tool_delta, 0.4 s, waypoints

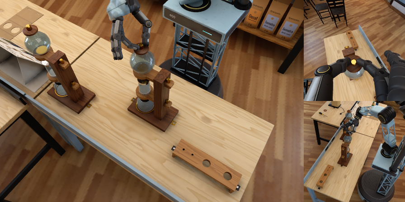R -58 648 642, 41 71 -57, -84 4 -55, 14, tips 0 -22 176, 30 95 176, 0 16 177, -30 95 176. Camera 1116, -2 86 52, 100 2 0

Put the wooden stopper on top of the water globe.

R501499500499499499502t500499500i500500500m500501500r500500500
